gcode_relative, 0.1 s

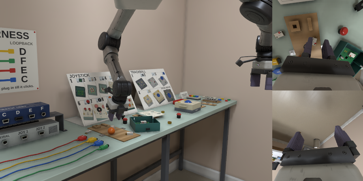R 537 87 247, 0 0 -100, 0 100 0, 94. L -98 258 65, -23 41 -88, 88 47 -1, 31. Base. Camera -45 -825 362, 5 99 -15, 100 -5 1

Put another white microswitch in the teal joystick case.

T2 G91 G1 X-2.1 Y-0.8 Z-3.4 A-0.2 B0.0 C-0.9 S30.6
